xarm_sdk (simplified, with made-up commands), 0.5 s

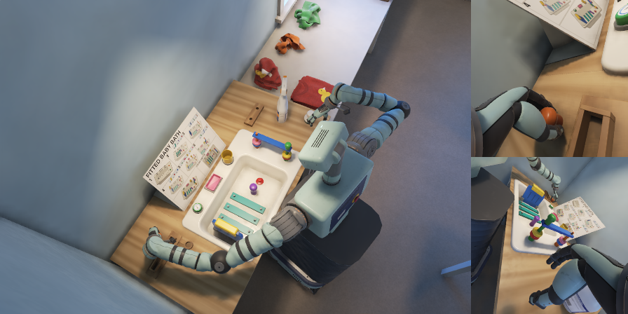R 300 -301 233, 0 0 -100, 50 87 0, 56, tips 13 5 105, 18 73 105, 4 73 106. L 505 616 94, 0 0 -100, -97 26 0, 22, tips 13 -22 105, 18 -56 105, 3 -56 105. Base. Camera -107 557 1597, 37 -29 -88, -72 -69 -8
right.set_servo_cartesian([300.4, -300.6, 233.2, -179.9, -0.2, 150.3])
right.set_gripper_position(589)
right.move_thumb(12.6, 4.8, 104.7)
right.move_index(18.0, 73.2, 105.4)
right.move_middle(3.7, 73.4, 105.5)
left.set_servo_cartesian([504.9, 616.4, 94.3, -179.9, 0.1, -105.0])
left.set_gripper_position(231)
left.move_thumb(12.8, -21.6, 104.6)
left.move_index(17.9, -56.0, 105.5)
left.move_middle(3.4, -56.2, 105.4)
base.move(0.0, 0.0, 0.0)

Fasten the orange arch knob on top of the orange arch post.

right.set_servo_cartesian([300.4, -300.5, 233.2, -179.9, -0.2, 150.3])
right.set_gripper_position(595)
right.move_thumb(12.6, 4.7, 104.2)
right.move_index(18.0, 73.4, 105.4)
left.set_servo_cartesian([504.9, 616.1, 94.3, -179.9, 0.1, -105.0])
left.set_gripper_position(34)
left.move_thumb(13.3, -32.6, 102.1)
left.move_index(17.5, -47.1, 103.5)
left.move_middle(3.4, -50.5, 104.4)
base.move(0.1, 0.1, 0.0)
